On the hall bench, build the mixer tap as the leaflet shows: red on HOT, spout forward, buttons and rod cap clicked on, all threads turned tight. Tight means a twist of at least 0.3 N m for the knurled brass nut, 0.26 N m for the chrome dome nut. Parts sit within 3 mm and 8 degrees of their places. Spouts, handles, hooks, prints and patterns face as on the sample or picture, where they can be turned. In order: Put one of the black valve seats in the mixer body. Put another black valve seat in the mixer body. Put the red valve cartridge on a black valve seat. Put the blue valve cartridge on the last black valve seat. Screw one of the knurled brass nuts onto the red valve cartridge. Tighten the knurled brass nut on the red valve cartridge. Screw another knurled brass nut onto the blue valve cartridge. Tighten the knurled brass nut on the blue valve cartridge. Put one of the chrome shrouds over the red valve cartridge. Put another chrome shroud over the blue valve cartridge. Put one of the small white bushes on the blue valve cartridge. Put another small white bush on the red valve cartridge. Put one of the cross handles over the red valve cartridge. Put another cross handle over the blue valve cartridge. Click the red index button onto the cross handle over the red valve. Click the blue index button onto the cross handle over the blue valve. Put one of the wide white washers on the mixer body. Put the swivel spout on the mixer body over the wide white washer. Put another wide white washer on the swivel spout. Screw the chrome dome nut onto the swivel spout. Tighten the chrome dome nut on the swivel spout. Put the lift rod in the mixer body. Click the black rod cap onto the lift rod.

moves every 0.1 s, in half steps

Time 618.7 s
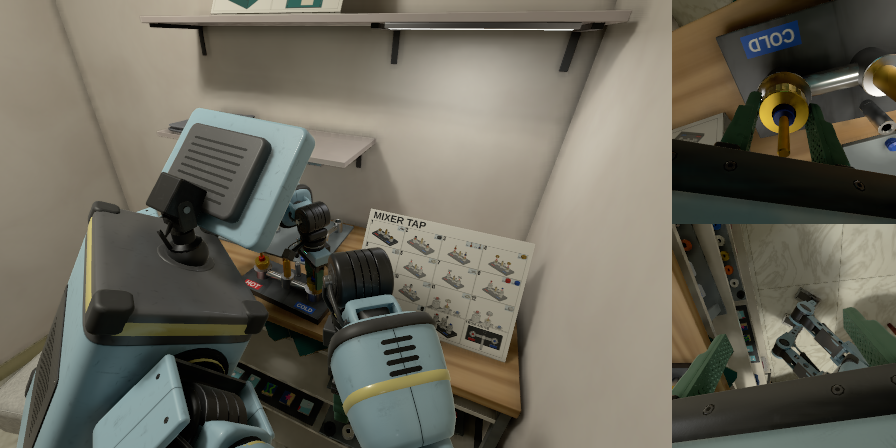C530 R507622333500600500470500404110e518598263 L486656430500600500457500590044e432606486

L498504501500612500500
L498504501500612500500
L498504501500612500500
L498504501500612500500
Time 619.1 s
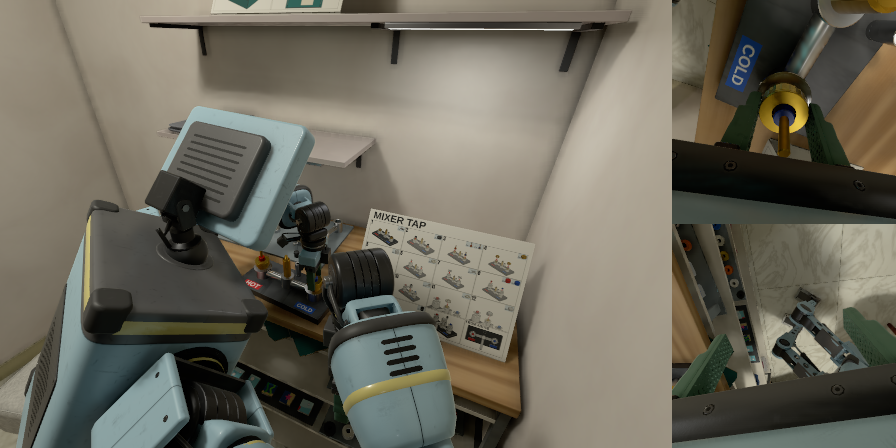C530 R507622333500600500470500404110e518598263 L486656430500600500537500593044e432608486

L499504503500612500500e502504499
L499504503500614500500
L499504503502614499500
L499504503502612499500
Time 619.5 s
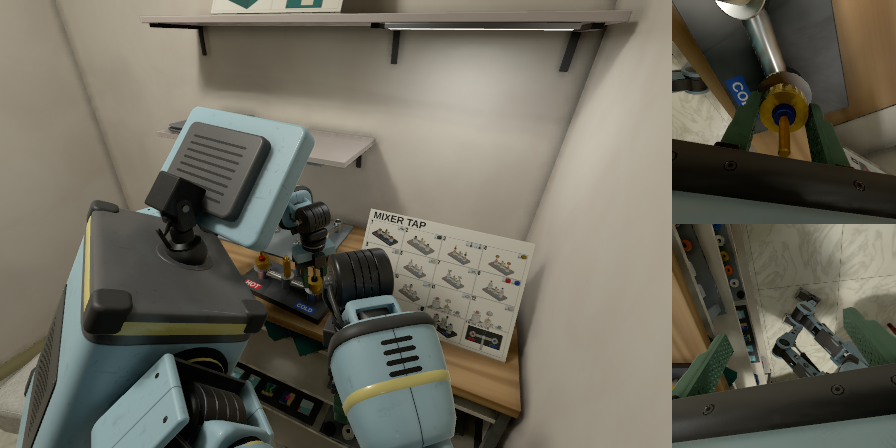C530 R507622333500600500470500404110e518598263 L486656430500600500593500536044e432610486

L499504503500612500500
L499504503500612500500
L499504503502612499500e500504500
L499504503500612500500
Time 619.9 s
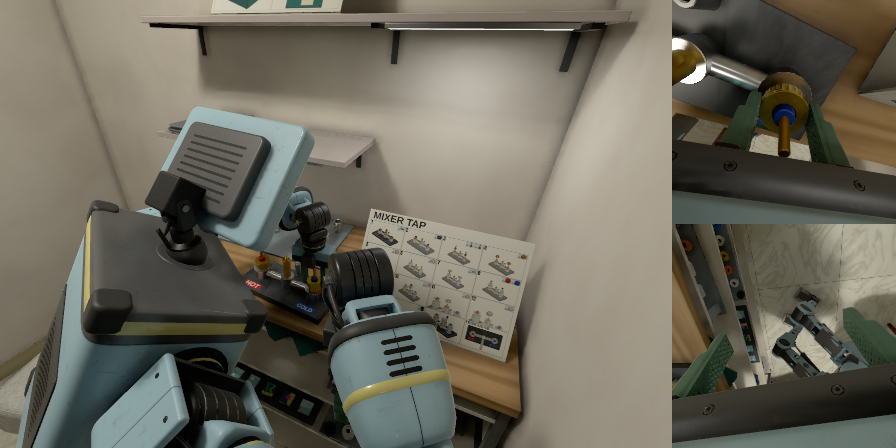C530 R507622333500600500470500404110e518598263 L486656430500600500594500466044e433612486

L499504503500612500500
L499504503500612500500
L499504503500612500500e500504500
L499504503500612500500
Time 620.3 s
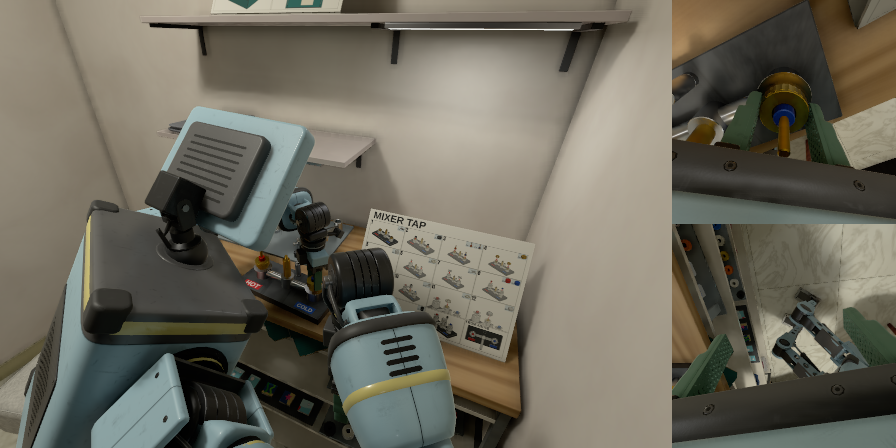C530 R507622333500600500470500404110e518598263 L486656430500600501539500408044e433613486

L499504503500612500500
L499504503500610500500
L499504503500596500500
L499504503500576500500
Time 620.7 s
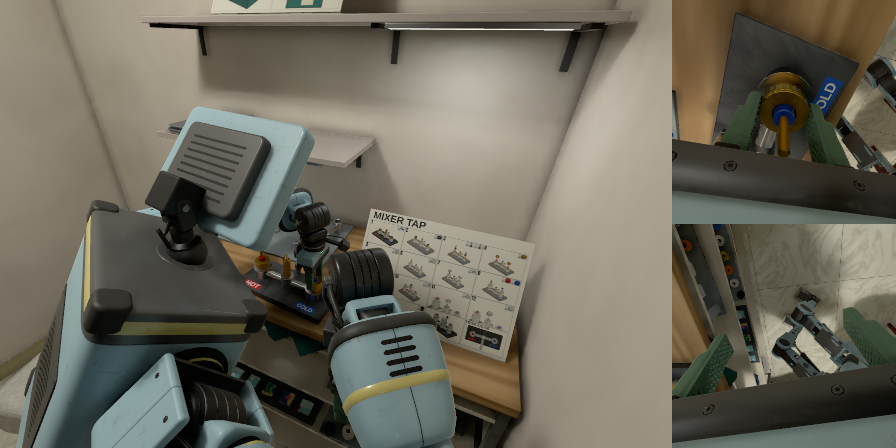C530 R507622333500600500470500404110e518598263 L486656430500600501461501408044e433615486

L499504503500544500500
L499504503500516500500
L499504503500504500500
hold
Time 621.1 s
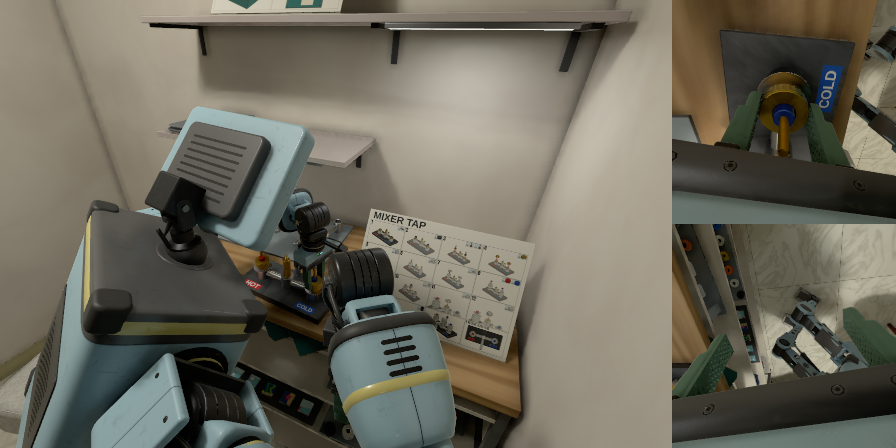C530 R507622333500600500470500404110e518598263 L486656430500600501438501422044e433615486

L499504503500500500510
hold
hold
hold
